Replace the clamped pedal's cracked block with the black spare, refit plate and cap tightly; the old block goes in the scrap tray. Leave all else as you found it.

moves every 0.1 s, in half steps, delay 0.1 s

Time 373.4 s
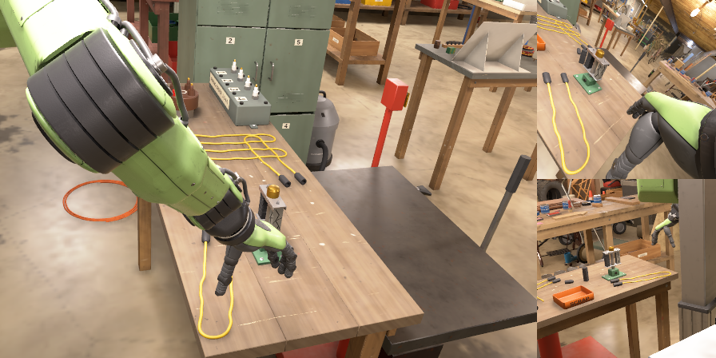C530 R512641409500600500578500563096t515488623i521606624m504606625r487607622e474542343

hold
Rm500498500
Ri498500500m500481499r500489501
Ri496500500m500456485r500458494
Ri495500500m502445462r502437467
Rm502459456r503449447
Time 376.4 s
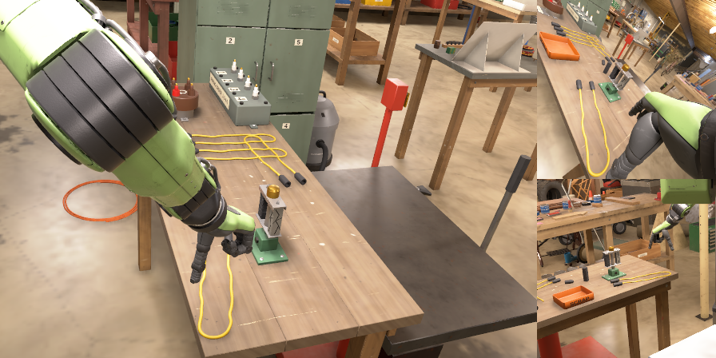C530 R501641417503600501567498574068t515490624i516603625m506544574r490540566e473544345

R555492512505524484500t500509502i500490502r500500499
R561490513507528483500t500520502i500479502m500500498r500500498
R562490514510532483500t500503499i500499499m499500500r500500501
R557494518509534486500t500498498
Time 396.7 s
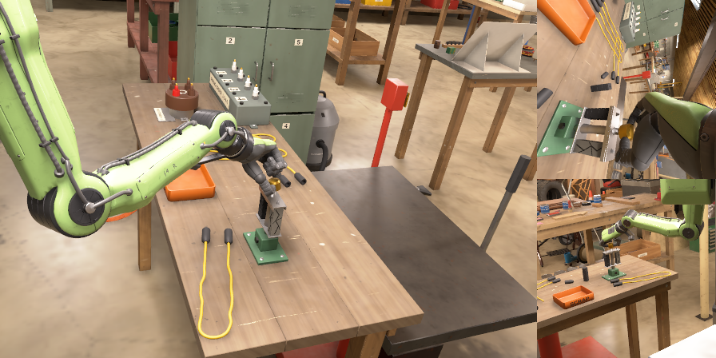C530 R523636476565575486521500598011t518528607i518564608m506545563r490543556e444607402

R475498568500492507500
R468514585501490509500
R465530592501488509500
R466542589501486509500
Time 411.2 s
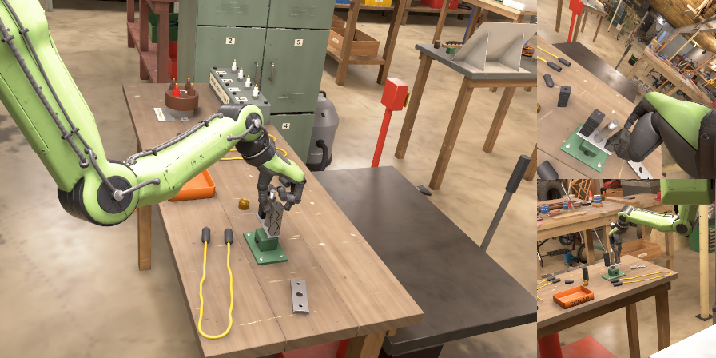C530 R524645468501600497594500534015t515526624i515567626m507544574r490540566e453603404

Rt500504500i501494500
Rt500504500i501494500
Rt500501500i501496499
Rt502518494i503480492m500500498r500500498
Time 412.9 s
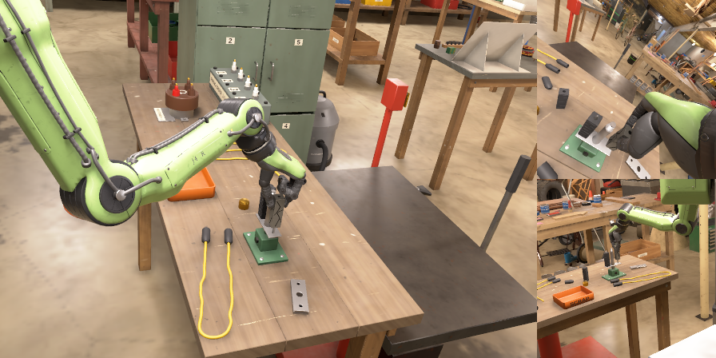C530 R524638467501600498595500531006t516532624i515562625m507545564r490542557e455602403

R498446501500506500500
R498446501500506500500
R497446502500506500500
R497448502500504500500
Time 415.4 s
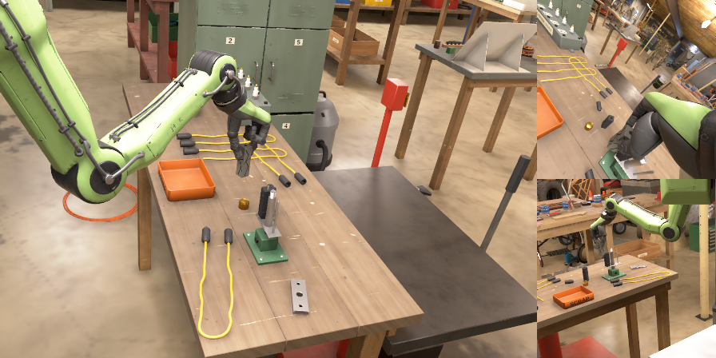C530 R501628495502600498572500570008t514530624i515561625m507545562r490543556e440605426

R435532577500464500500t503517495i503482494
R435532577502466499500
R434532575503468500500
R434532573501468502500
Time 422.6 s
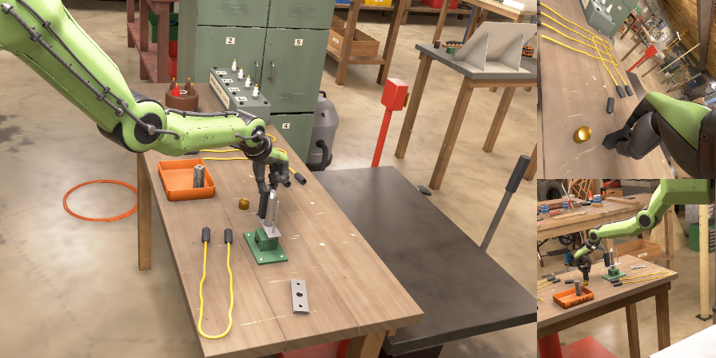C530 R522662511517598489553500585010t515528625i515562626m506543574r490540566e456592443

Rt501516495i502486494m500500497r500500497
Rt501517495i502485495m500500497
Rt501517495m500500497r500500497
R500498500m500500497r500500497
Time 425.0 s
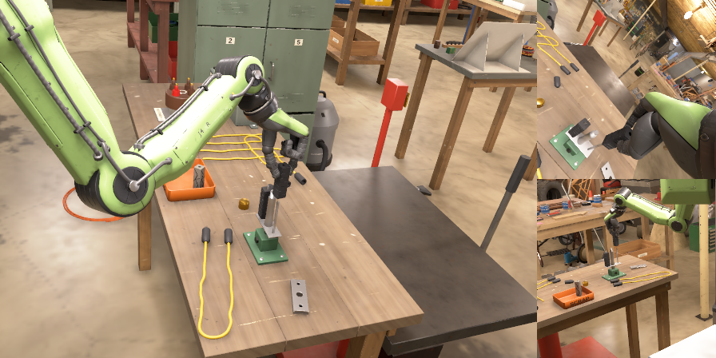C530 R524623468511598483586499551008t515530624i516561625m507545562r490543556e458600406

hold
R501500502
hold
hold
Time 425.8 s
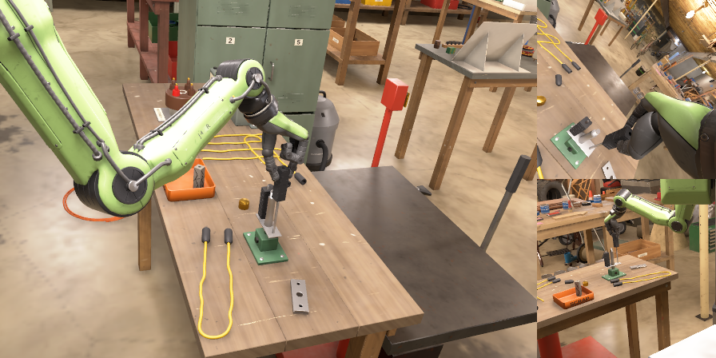C530 R524625468510598483585500552008t515530624i516561625m507545562r490543556e457601406

R500514500500498500500
R498512501
R498510501500498500500
hold
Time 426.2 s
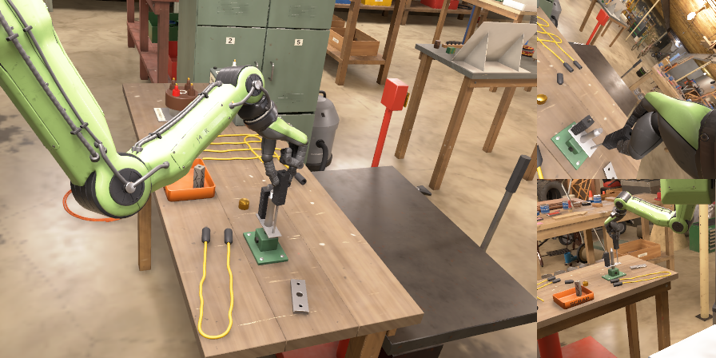C530 R524627468511598483585500553008t515530624i516561625m507545562r490543556e457601406

hold
R500516497501502502500t503520493i504480492m500500501
R499526496502504503500t505532486i507468484r500500501
R499534496506510505500t506539480i508461477
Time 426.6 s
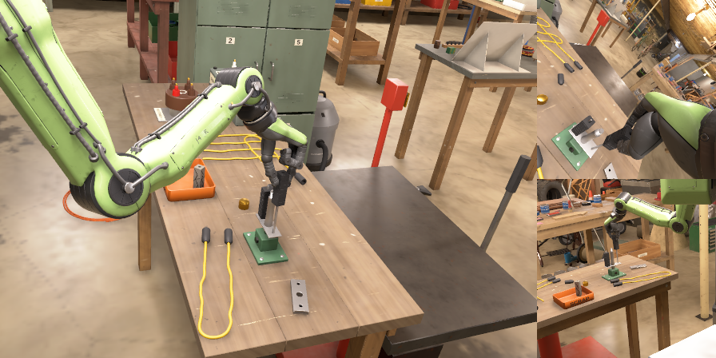C530 R524628468511598484585499553007t515531624i517561625m507545563r490543556e456601406

R501538494509516506500t506539480
R503540493510520507500t506539480r500500499
R503540493513520508500i509460476
R502540496513520508500
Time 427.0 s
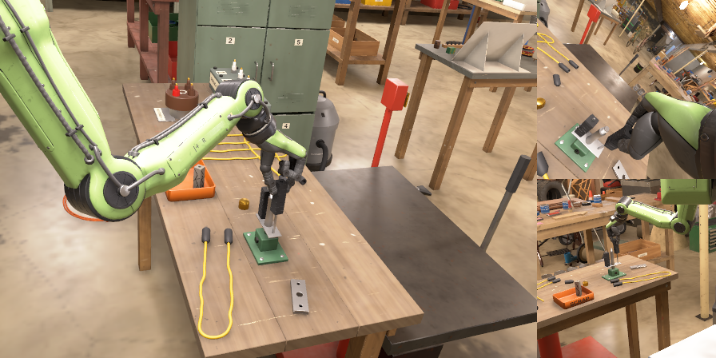C530 R524634468505599490591499542006t515532623i515561625m507545563r490543556e455602404

R501538494512518506500
R500538497509512506500
R500536497505508504500
R500534497502502503500
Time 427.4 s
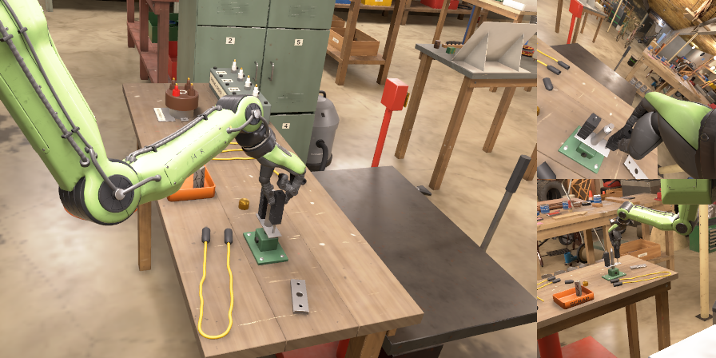C530 R524640468501600498595499532006t514532623i515561625m507545563r490543556e454603403

R502532499
R500532500
R500530500500498500500
R500530500500496500500
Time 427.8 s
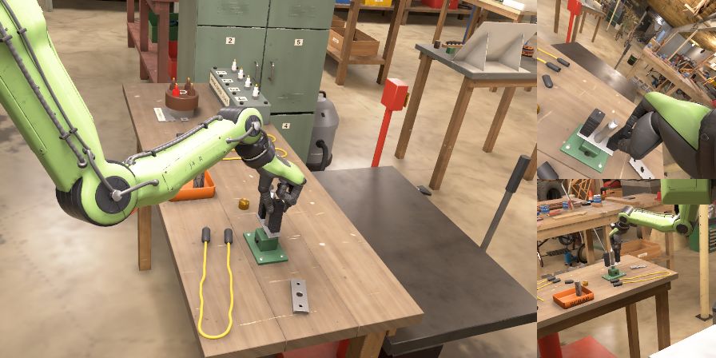C530 R524645468501600499595499532006t514532623i516561625m507545563r490543556e453603403

R500530500
R499528498
Rt506540479i508461477m500500499
hold
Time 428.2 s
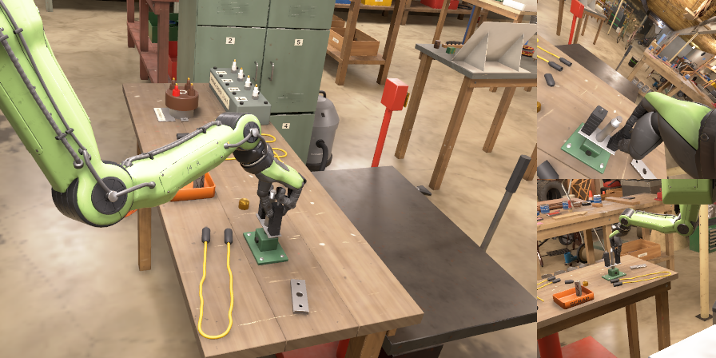C530 R524646468502600500594498534006t514532623i516561625m507545563r490543556e452603403

hold
R502512499
R502502499498502504500
R502500499
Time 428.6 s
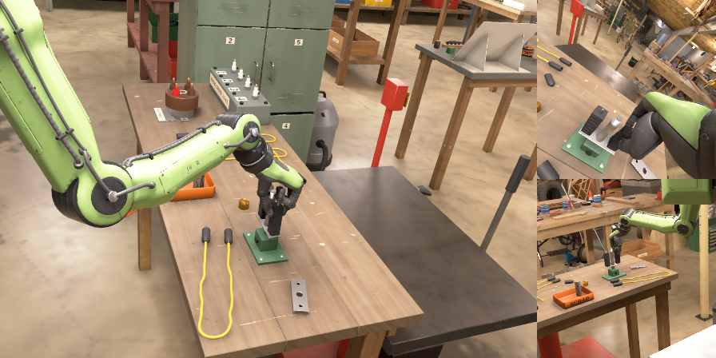C530 R524646468502600499594499534006t514532623i516561625m507545562r490543556e453603403

hold
R500502500500500500500
hold
Rt505535484i506465482
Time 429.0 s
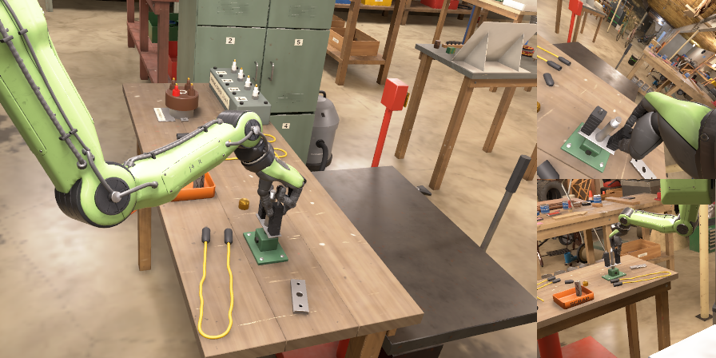C530 R524646467501600499594499533006t514532623i516561625m507545562r490543556e453603403

Rt504530487i504474489m500500501
R500502500t502510499i500496500m500499503r500500502
Rt501483504i498527503m500499506r500499505
Rt498463501i498537500m499501508r500497507
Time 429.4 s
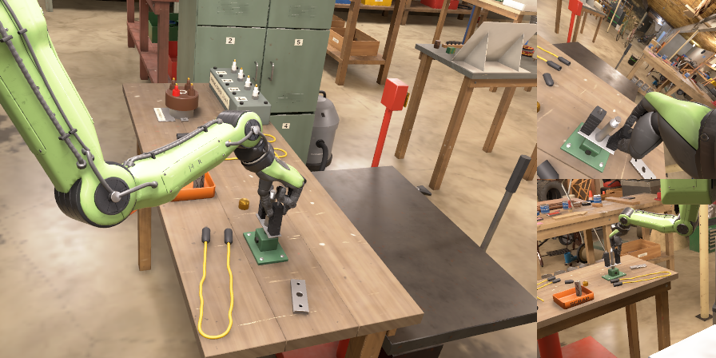C530 R524646467501600499594499533010t514530625i516567627m507544565r490542558e453603403

R501504502t499461499i500532499m499500509r500498507
Rt501471496i501522496r500499506
Ri500511497m500499503
hold
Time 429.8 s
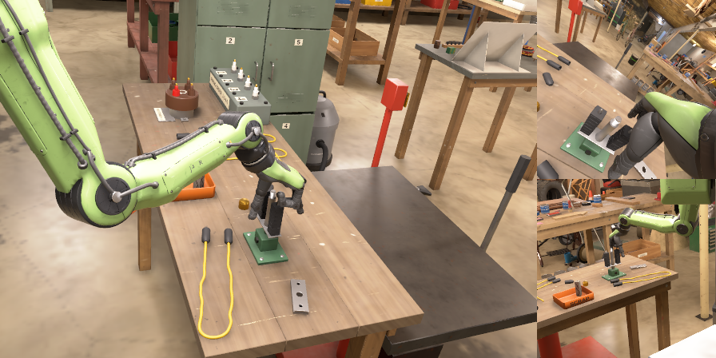C530 R524646467501600499594500533068t515490624i515603625m506544574r490540566e453603403

hold
R500488500500502500500t500504501i500496501
R500476500t500504501
R500468500500504500500t500506501i500495501
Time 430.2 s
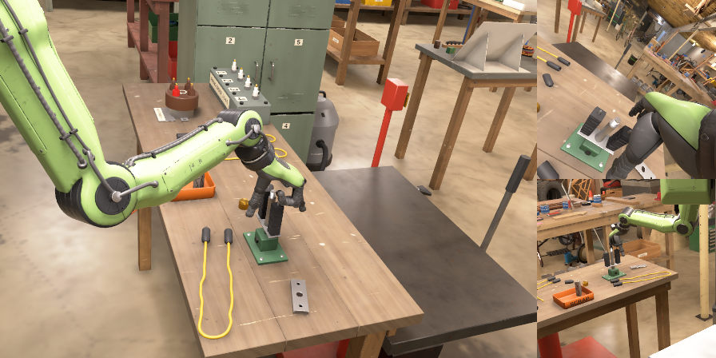C530 R524644467501600499595500532066t515492624i515602625m506544574r490540566e453603403

R502468499500506500500t500506501i500494501
R506484488500508500500t500520503i500479503m500500498r500500498
R512504476500512500500t500504500i500495500m501500500r499500500
R517522465501514502500i500500499m500500501r500500501
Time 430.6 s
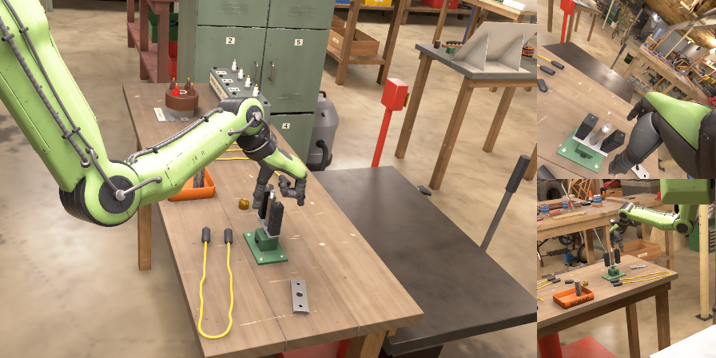C530 R525640465501600499597500526045t515505626i515587627m506544573r490540565e455602401

R519532459501514502500t500498498i500505498r500500501
R520538456500514500500t500500499i500499498
R523540456500514500500t500502499i500496496
R523540456500514500500t500503497i500495494
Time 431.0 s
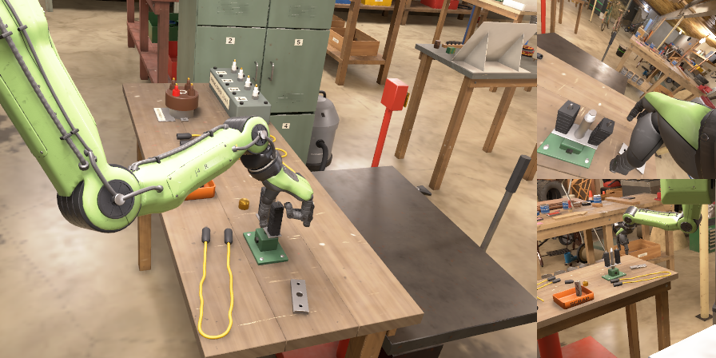C530 R530648456500600499599500515049t515503624i515589624m506544575r490540566e456601396

R520540456502514499500t500505494i500495492
R520540456502512499500t500505493i500496493
R523538456500512500500t500503494i500496493
R521540458500512500500t500505491i500497494
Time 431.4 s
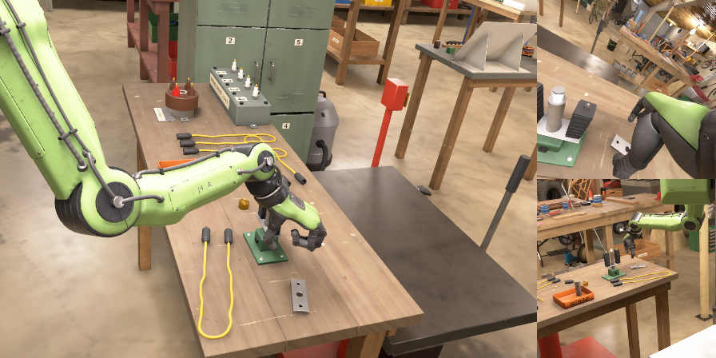C530 R534657446500600500600500506039t515509617i515582615m506544575r490540566e457600393

R519542459502510499500t500508497i500494499m500500499r500500499
R517542463502506499500t501518496i502485497m500500497r500500497
R515540469500504500500t501504494i501496496m501500500r500500501
R510534480t500499494m500500501r500500501
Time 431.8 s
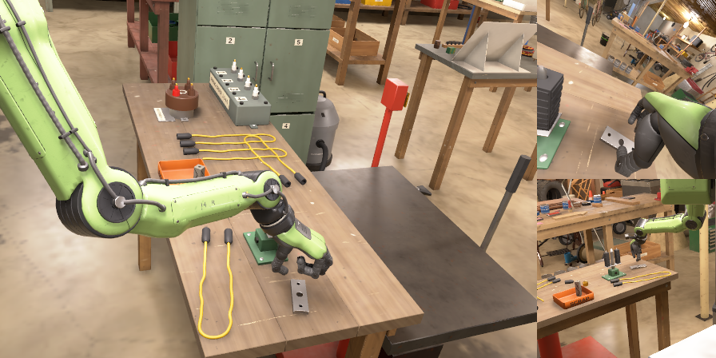C530 R538666439500600501600500500020t516522611i517571610m506544573r490540565e458599391

R506530488500498500500i500504498
R503524493t500500498
R502516496500498500500
R502508499500498500500
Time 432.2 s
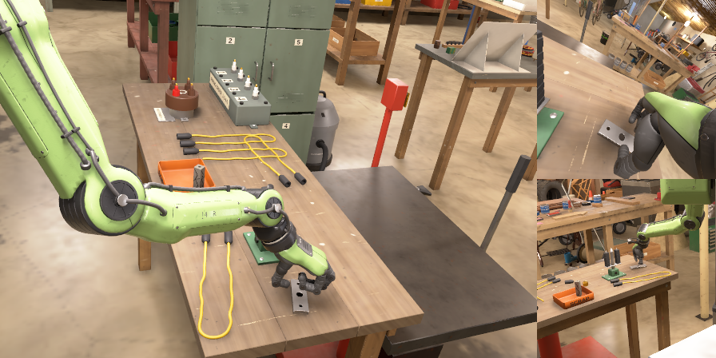C530 R538672437500600501600500502026t516519606i517575608m506544574r490540566e458599393

hold
hold
hold
R500512500503502500500
R499524498506502501500t500503500i500496500
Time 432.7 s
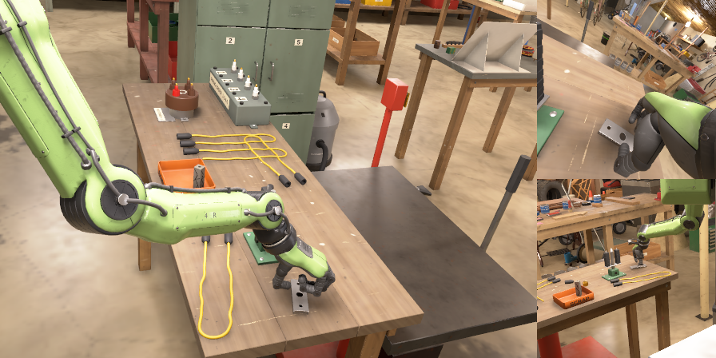C530 R539672437500600501600500502025t516519606i517575608m506544574r490540566e458599394

R500526500506500501500t500504500i500495500
R500522500504498499500i500495500
R500514500i501495500
Ri501495500
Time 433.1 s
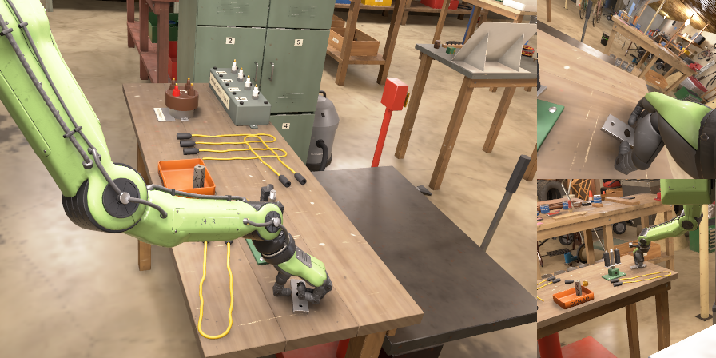C530 R539678437500600505600500502019t516523606i517570608m506544574r490540566e458600395

Rt501503500i501495500
Rt501503500i500495500
Rt501500500i500499499
Rt500502499i500497498m500500498r500500499
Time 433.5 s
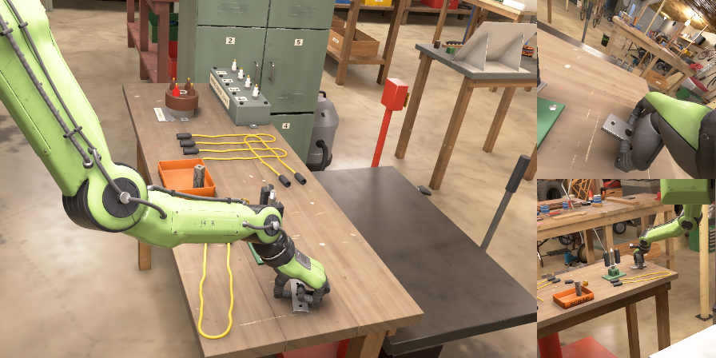C530 R539678437500600505600500502015t517524607i517566608m506544574r490540566e458600395

Rt500505498i501495497m500500497r500500497
Ri501494497m500500497
R498498501t500506498i501493497m500500497r500500497
R500492500500502500500m500500497r500500497
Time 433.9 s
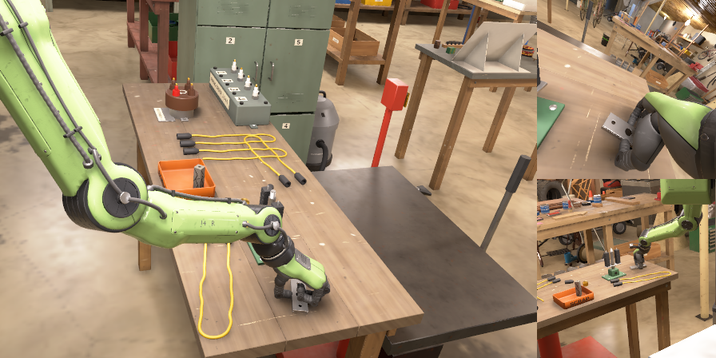C530 R539678437500600505600500502014t517525606i517566608m506544571r490540563e458600395

R500482500500504500500m500500497
R501466502500506500500m500500497r500500497
R502452503500510500500
R512432513500512500500m500500497r500501497
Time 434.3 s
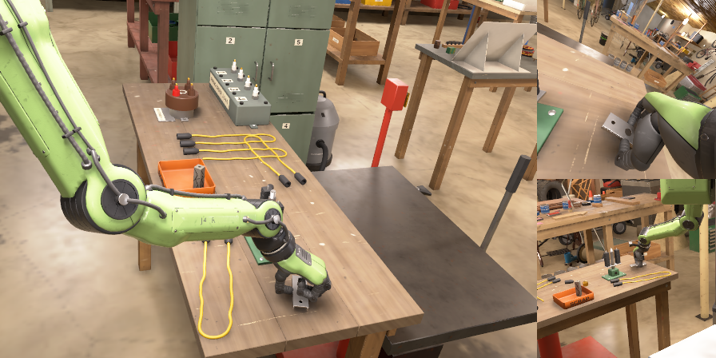C530 R539673437500600505600500498014t517526607i517566608m506544567r490540560e458599392

R520416528500514500500
R517410544t499505498m500500497r500501498
R509412553498502501500
R494418564498492501500m500501498r500501499
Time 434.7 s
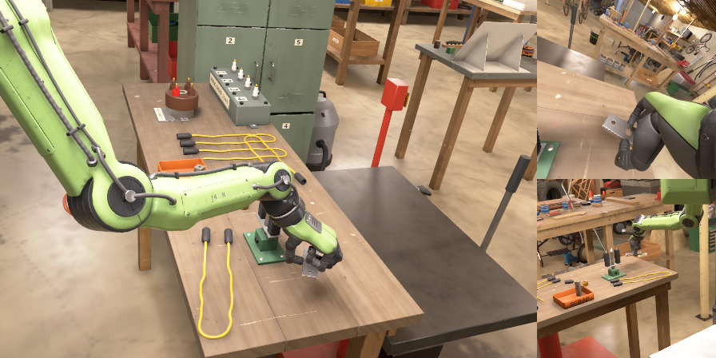C530 R542655444501600505600499491014t517526607i517566608m506544564r490541557e462597395

R477428571498484501500
R458442575500476500500
R445454577500470500500
R434470575498464501500
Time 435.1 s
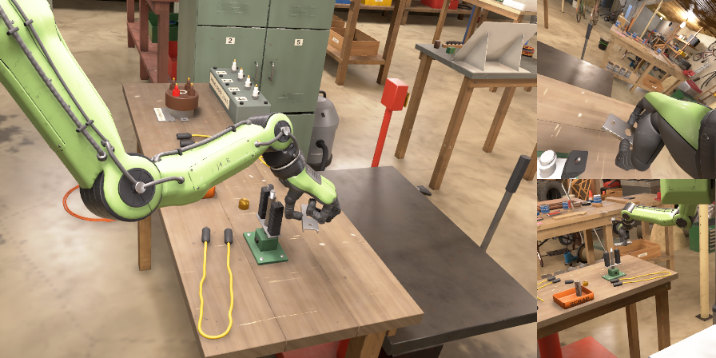C530 R536640459500600504600500504015t517526607i517566608m506545563r490542557e460599402

R430480571500464500500
R440496556500468500500
R453510541500476500500
R473516524500486500500
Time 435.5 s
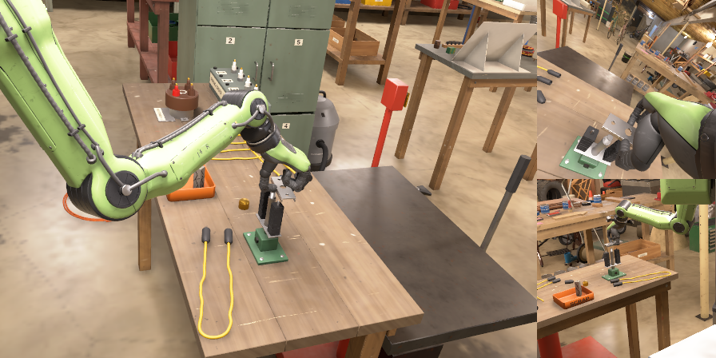C530 R523637472500600503596499529015t517526607i517566608m506545563r490542557e453603407

R490518510500494500500
R500512503
hold
R498500501500500500500
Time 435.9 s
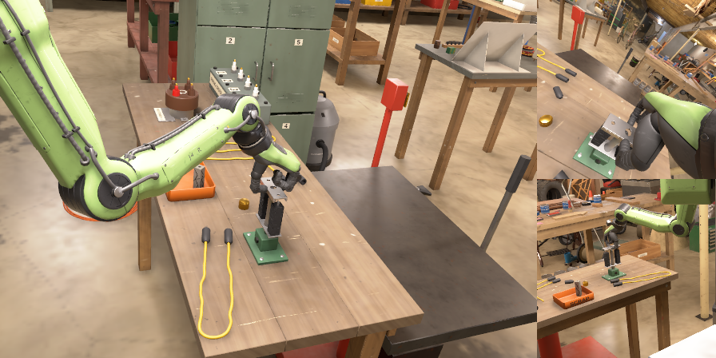C530 R521640474499600503594500533015t517526607i517566608m506545563r490542557e452603407

hold
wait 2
R498502501
R498504501
R501508502
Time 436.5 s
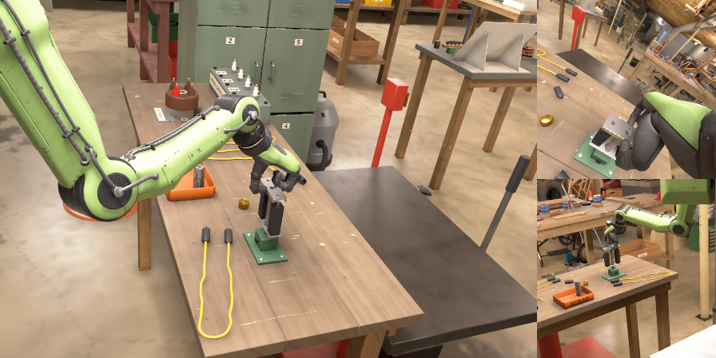C530 R521641474499600503594500533015t517526607i517566608m506545563r490542557e452604408

R504510499
R503508500500500500500
R500506500
hold
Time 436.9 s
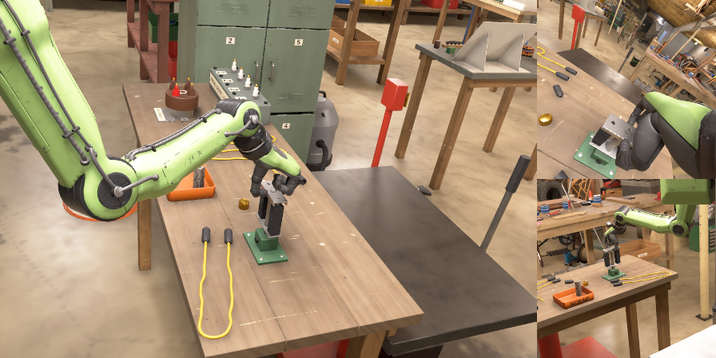C530 R522643474499600503594500533015t517526607i517566608m506545563r490542557e452604408

hold
hold
R500508500500498500500
R500518500499496498500t499504498i501494499r500501499
R498516501t500501499i501498499r500501500
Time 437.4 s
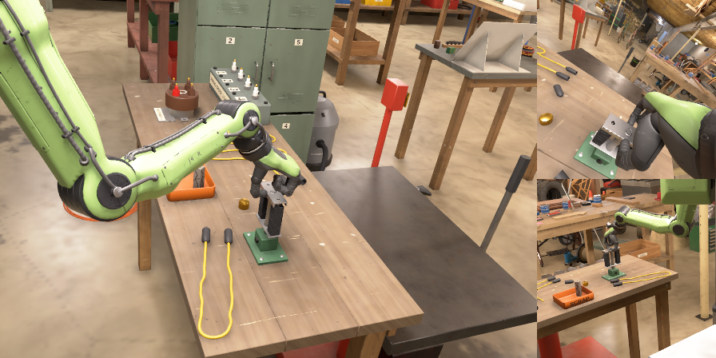C530 R522644474499600503594500534015t517526607i517566608m506545563r490542556e451604408

Rt500499500i500501500r500499500
R500502500500500500500t500497500i500502499r500499501
R500500500t500496501i499503500
Rt499495501i499504500
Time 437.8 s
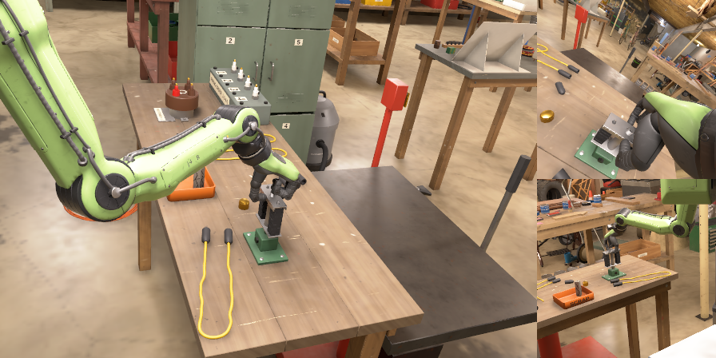C530 R521646474499600503594500535017t516524607i517568608m506545563r490542557e451604408

Rt500497500i499505500m500499505r500499504
Rt500499499i500503500m500498507r500499505
Rm500498508r500498506
R500496500m500500506r500499505
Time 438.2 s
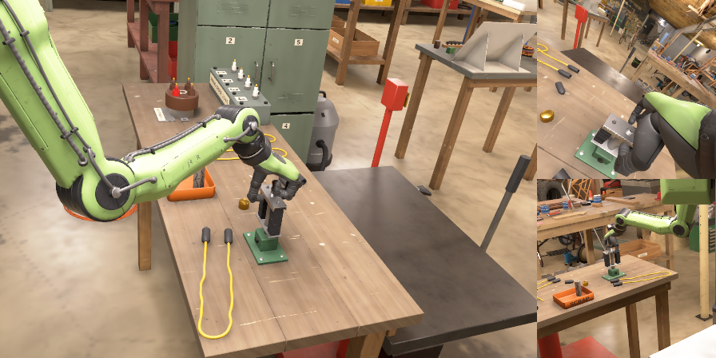C530 R521645474499600503594500535022t516520607i517573608m506543568r490541561e451604408

R500478500500502500500m500501504r500500504
R500462503
R495464516493486497500
R488478531485468493500m500500501
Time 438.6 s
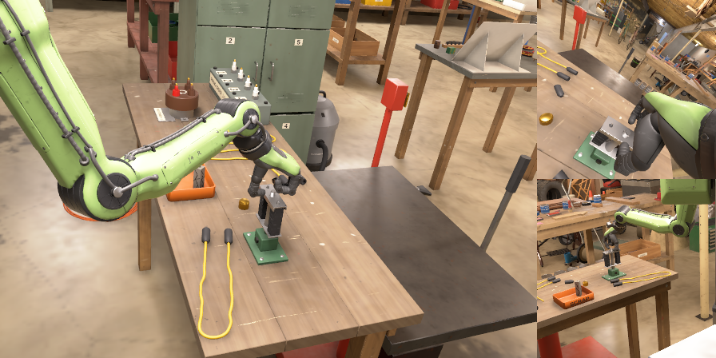C530 R521640475500600502594499535023t516521606i517573608m506544573r490541566e452603409

R485492541483458490500
R485502543482454489500
R484506546483452487500
R481508546485452486500
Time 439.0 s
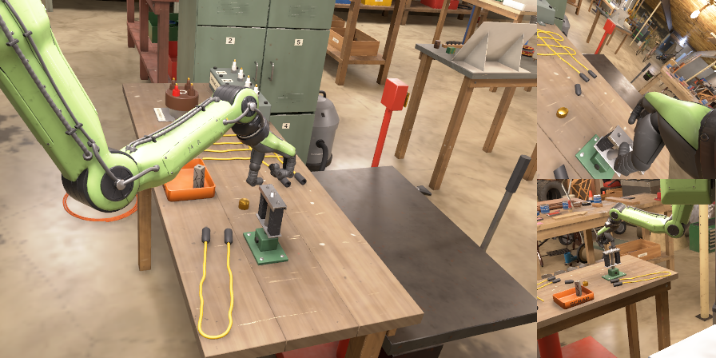C530 R519639483509599490578500563023t516521606i517573608m506543574r490541566e450604417

R481510546485452483500
R481512549487452482500
R479518552489454481500
R478524555489454478500
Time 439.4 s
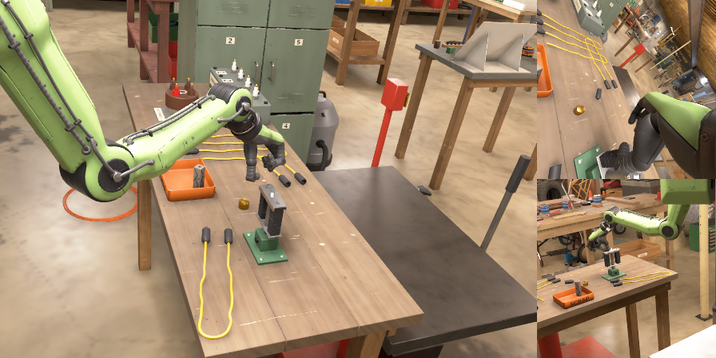C530 R516641493525596485551500586023t516521606i517573608m506543574r490541566e446604424

R476538559492454476500
R473550562494454475500
R475562558494458472500
R479568550497464472500
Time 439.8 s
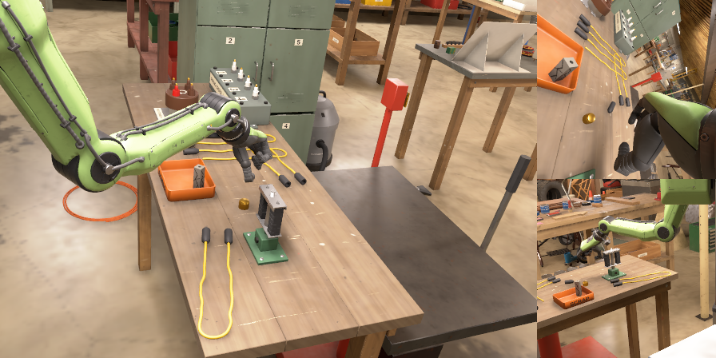C530 R512650506546588491519500598023t516521606i517573608m506543574r490541566e441604431

R483574537498472477500
R489574525499480481500
R493562515501490487500
R496544505501496494500
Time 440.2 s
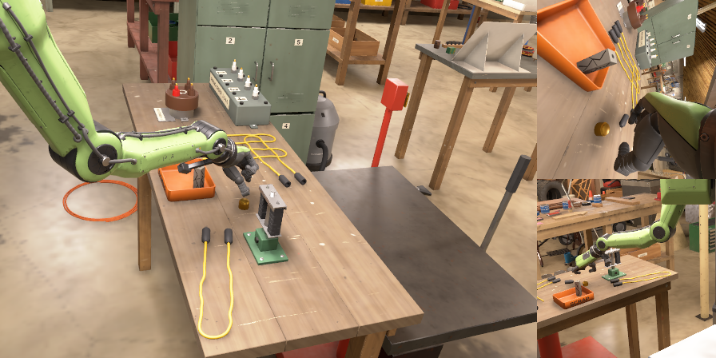C530 R510665513561579500500500600023t516521606i517573608m506543574r490541566e440602435

R497522502
hold
hold
R499500498
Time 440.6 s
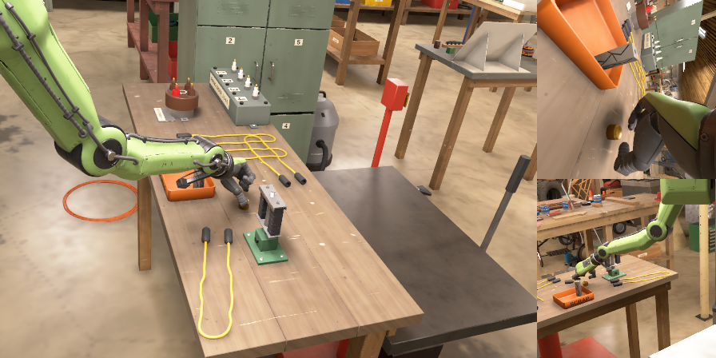C530 R509669514562579501500500600023t516521606i517573608m506543574r490541566e441602437

hold
hold
R500516500
R499532498t500504500i500496500
R500534500t501505500i501495500
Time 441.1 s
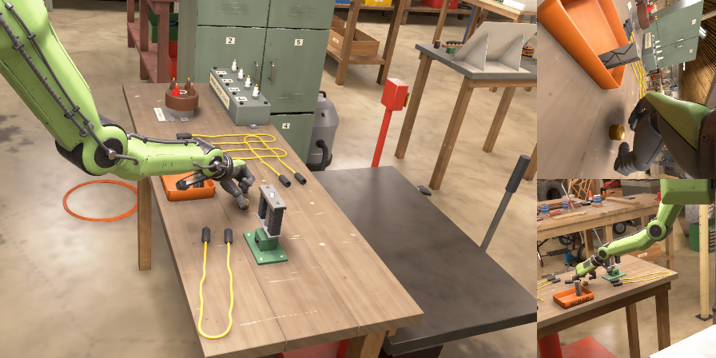C530 R509673513562579500500500600022t516521606i517572608m506543574r490541566e442601438

R501528502i501495500
R500516500t501503500i501495500
Ri500495500
Rt500502500i500495500
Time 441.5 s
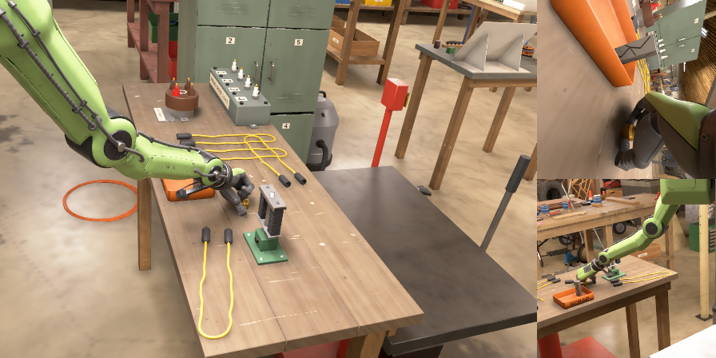C530 R510677514562579500500500600013t517526607i518566608m506543574r490541566e444599440

Rt500502500i499500500
Rt500499499i500499499
Rt500502499i501497498m500500499r500500499
Rt500504498i501494497m500500497r500500497
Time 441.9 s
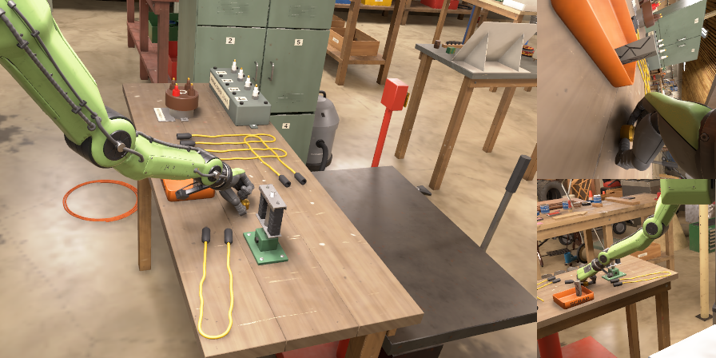C530 R509677513562579500500500600013t517526606i518564608m506543574r490541566e444599440

Rt500503499i501496498m500500497
Rt500504499i500495499m500500497r500500497
R500492500t500501500i500497500m500500497r500500497
R500482500t500501499m500500497
